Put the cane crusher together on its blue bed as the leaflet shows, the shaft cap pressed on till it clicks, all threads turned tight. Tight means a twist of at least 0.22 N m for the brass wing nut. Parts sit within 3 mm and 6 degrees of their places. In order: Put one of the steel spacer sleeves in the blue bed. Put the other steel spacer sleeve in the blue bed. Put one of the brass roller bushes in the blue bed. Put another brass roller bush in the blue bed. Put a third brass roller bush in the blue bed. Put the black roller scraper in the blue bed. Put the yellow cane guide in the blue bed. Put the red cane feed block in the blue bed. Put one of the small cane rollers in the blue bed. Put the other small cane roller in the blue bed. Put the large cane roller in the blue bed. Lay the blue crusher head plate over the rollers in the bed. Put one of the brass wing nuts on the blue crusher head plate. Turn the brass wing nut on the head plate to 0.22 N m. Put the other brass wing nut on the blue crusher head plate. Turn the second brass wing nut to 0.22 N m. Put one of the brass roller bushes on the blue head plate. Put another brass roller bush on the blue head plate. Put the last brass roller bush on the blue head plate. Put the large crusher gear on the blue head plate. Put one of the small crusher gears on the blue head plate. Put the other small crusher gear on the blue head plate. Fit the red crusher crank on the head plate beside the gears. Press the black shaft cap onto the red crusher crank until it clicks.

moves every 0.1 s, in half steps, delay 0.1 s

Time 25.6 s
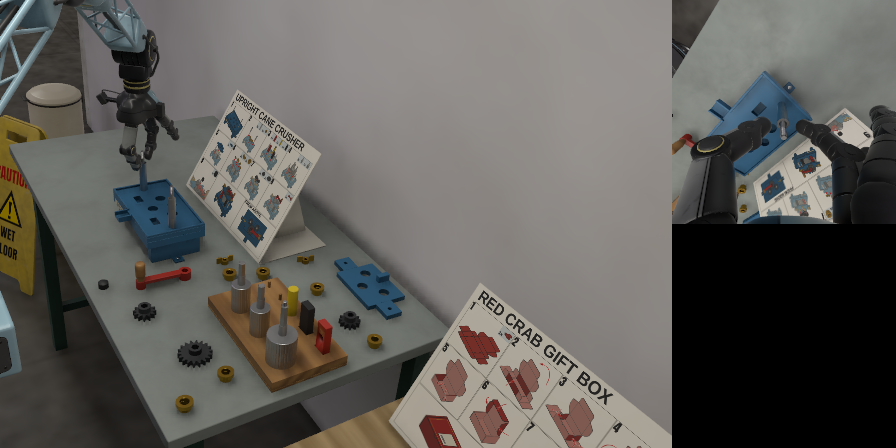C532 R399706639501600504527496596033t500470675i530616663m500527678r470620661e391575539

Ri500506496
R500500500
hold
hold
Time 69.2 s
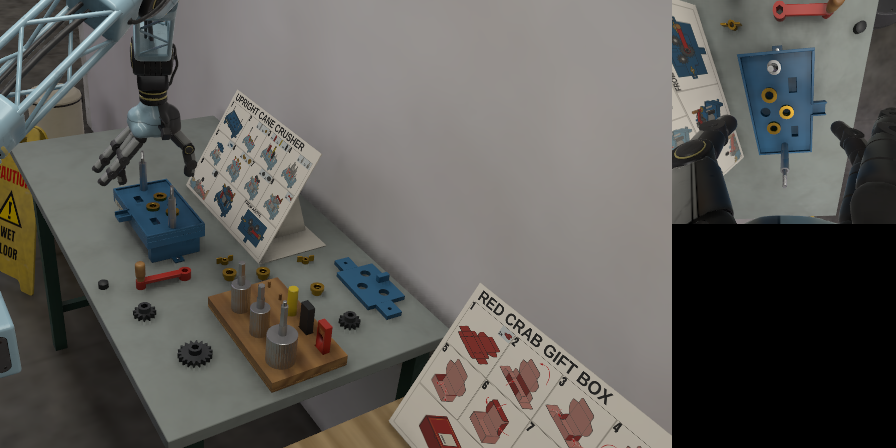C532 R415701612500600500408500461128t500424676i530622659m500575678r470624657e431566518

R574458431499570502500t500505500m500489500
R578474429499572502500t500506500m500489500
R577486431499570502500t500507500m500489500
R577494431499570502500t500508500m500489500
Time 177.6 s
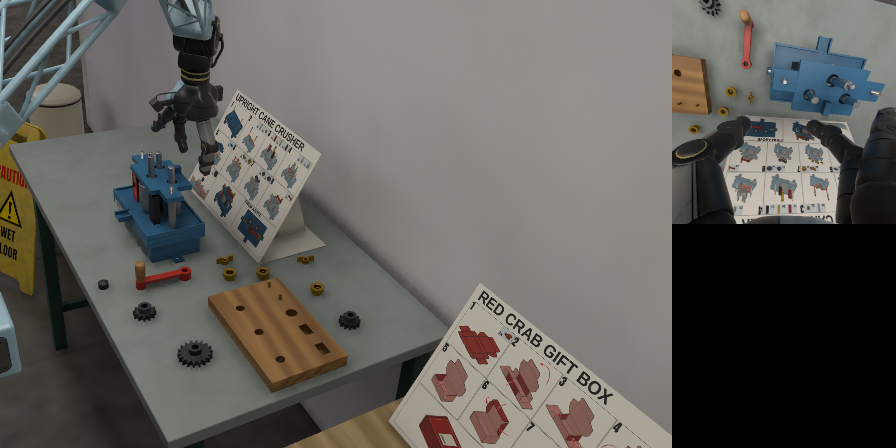C532 R437685604494600507434491575073t500444676i530621660m500541678r470625657e436552503

R532526479500428500500t500511500
R535530478500428500500t500502500m500499500
R538532477500430500500t500505499i500502498m500489498r500499501
R535536478499430502500t500501500i500504497m500499500r500500499
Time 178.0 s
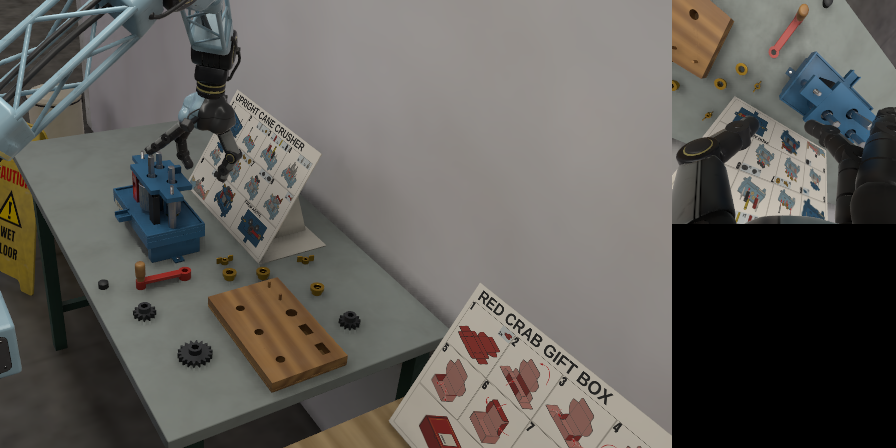C532 R444691600492600503406491532061t500454676i530621660m500539678r470625657e447559500

R534540480497428501500t500505500
R534546480498428499500t500505501m500505501
R532558479500432500500t500505500i500501499m500493499r500501499e544556495
R529574480500436500500t500510498i500495505m500482496r500499501e544566499
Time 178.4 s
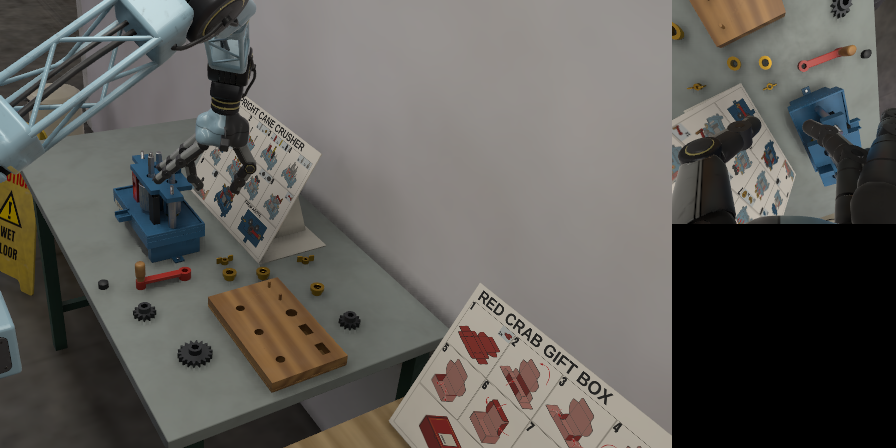C532 R451699596491600498402491482056t500457676i530624658m500537678r470620661e457569498

R524594486500452500500t500501500i500501499m500502500r500505496
R510608494500476500500i500501499r500505496
R501608498i500503497
R500598500i500504496r500503497
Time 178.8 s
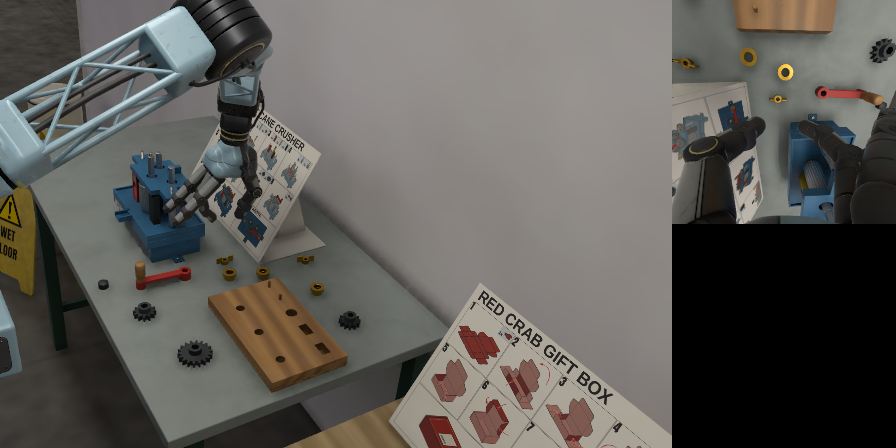C532 R456717593491599495414490450048t500462675i530622660m500533677r470622660e464584500

R500580500
R500558500
R500532500
R498512499
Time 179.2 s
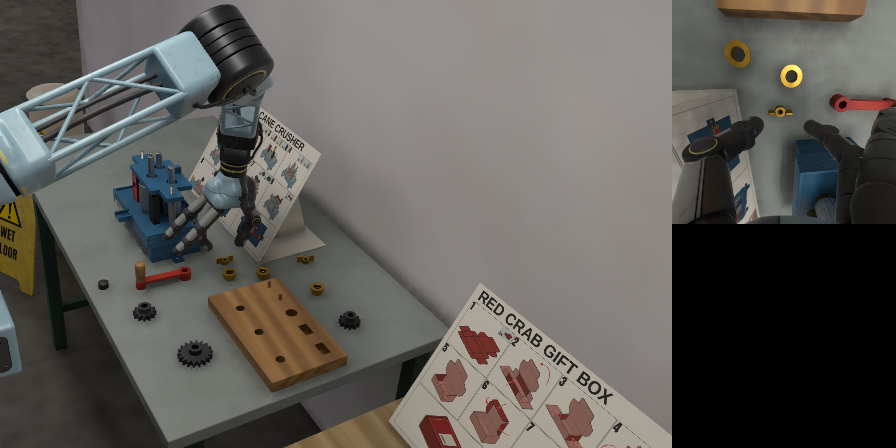C532 R456734593491599495414490450054t500460676i530622660m500538678r470624657e465594505

R500502500
hold
hold
hold
R502512496t500501500i500503497m500499500
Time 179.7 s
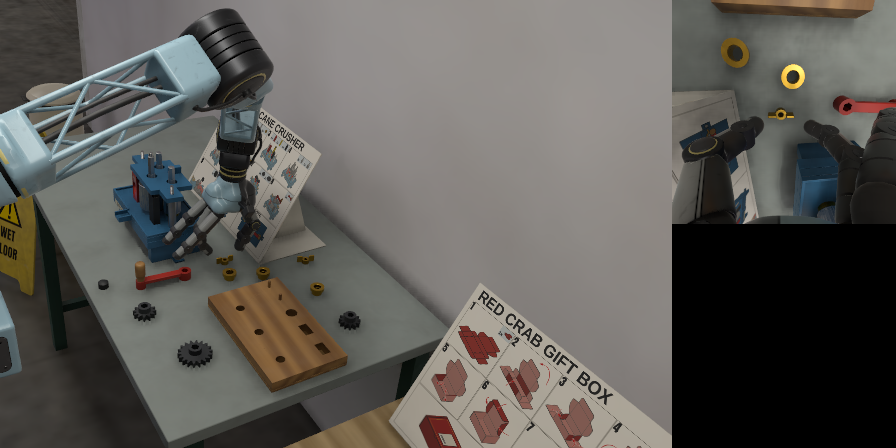C532 R456736593492600495414490450054t500460676i530622660m500538678r470625657e465595505

R503526495t500503500i500502498m500496500r500499501
R503534495500498500500t500501500i500503497m500499500r500501500
R502530496t500503500i500503497m500497500r500499501
R501520498t500499500i500505496m500501500r500500499
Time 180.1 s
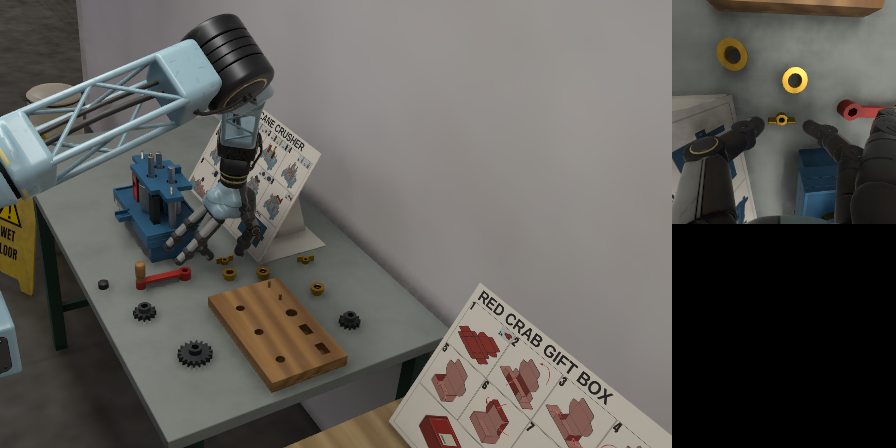C532 R456740592492600495414490450051t500462676i530621660m500536678r470625657e465598506

Rr500499500
Rr500503497
Ri500501499r500503497
Rt500500501m500499500r500504496
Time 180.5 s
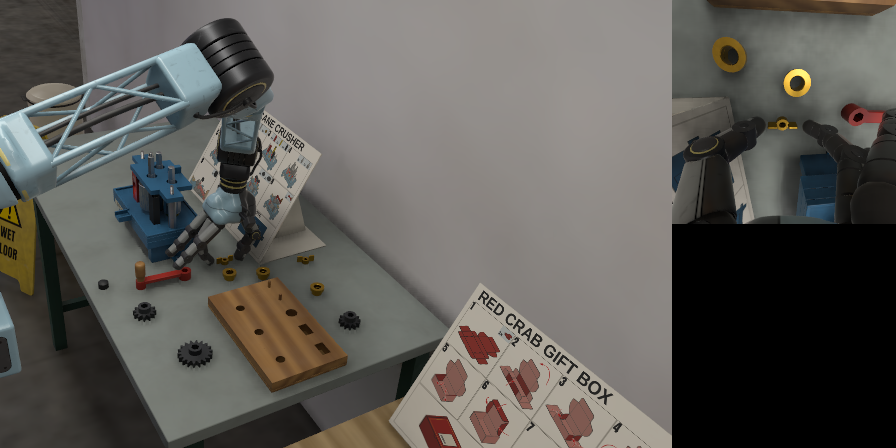C532 R456742592492600495414491449050t500463675i530625657m500536678r470620661e465599507

R499502502499500502500t500504500m500495500
Rt500508500m500492500
Rt500510500m500489500
Rt500504499i500498501m500495499r500505496
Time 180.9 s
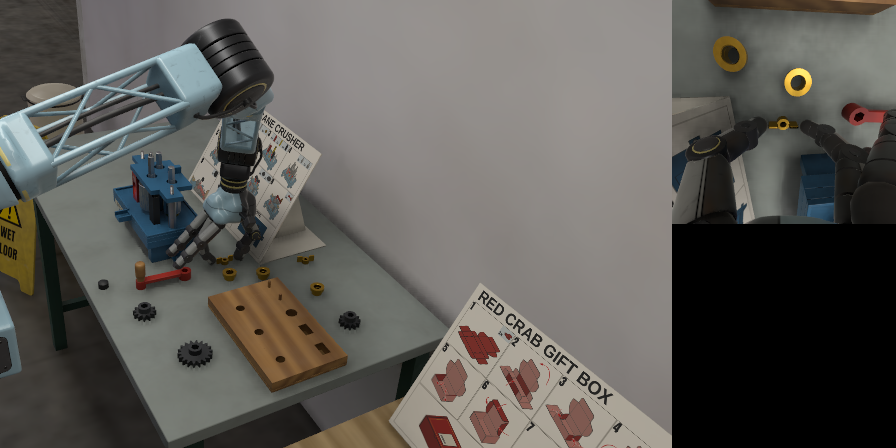C532 R456742592492600495414491450042t500466676i530625657m500531678r470619662e465599507

Rt500508498i500495504m500489497r500502499
Rt500513496i500493506m500481493r500497502
R498502499501500503500t500514496i500492506m500480493r500492506
Rt500515496i500492506m500479493r500492506
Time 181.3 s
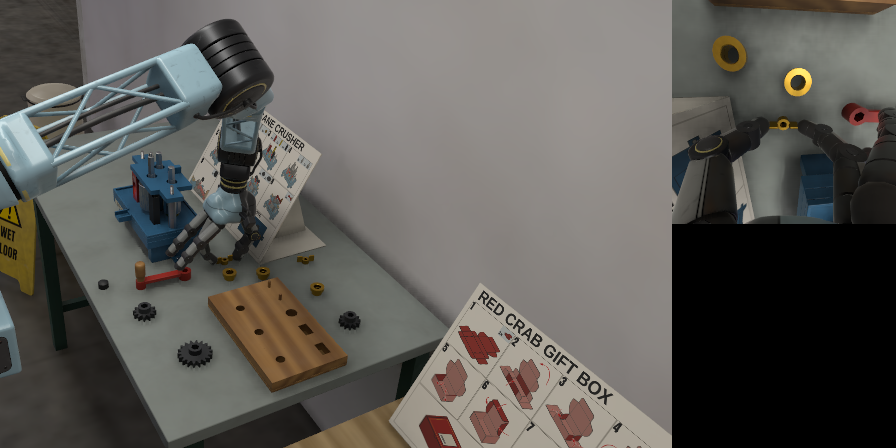C532 R456743592492600495414491449037t500468675i530620661m500528677r470618662e465599507

R500500500499500502500i500492506m500480494r500492506
Ri500492505r500492505
Ri500492505r500492505
Ri500492505r500492505
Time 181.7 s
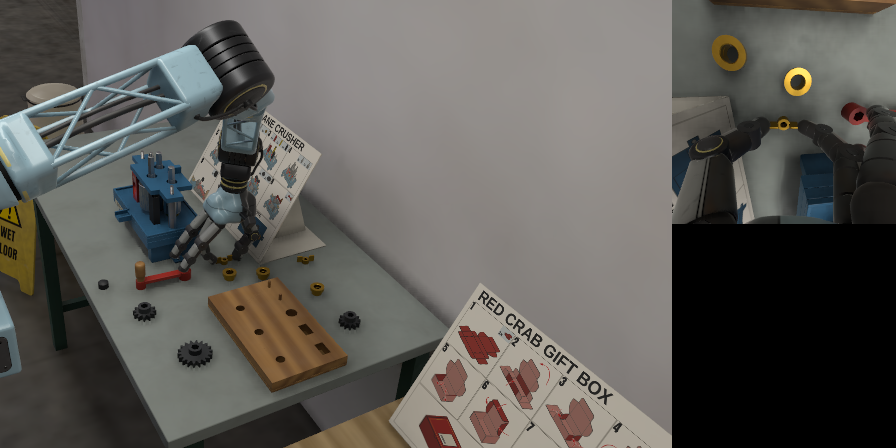C532 R456742592491599495414490449036t500469675i530610668m500529677r470609669e465600506

Ri500492505r500492505
Ri500492505
R498494499i500492504
R498480499
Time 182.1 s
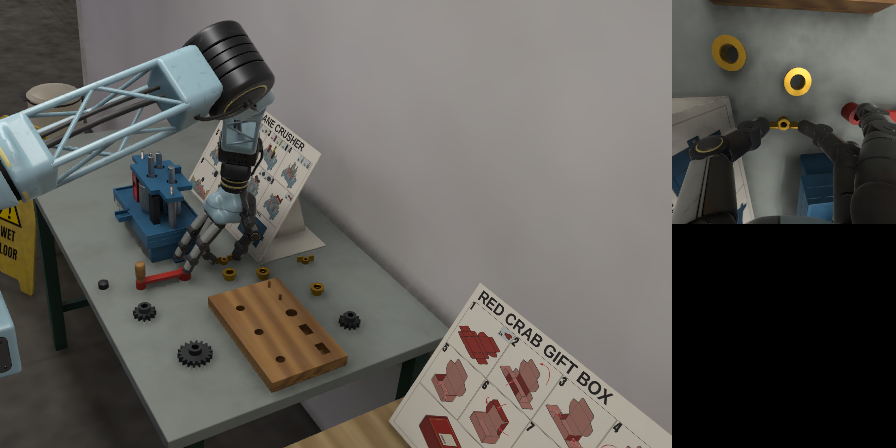C532 R456742592491599495414490449036t500469675i530601674m500529677r470600674e465600506

R500452500e504474484
R502422501i500497501m500479493
R500400500
R497388501
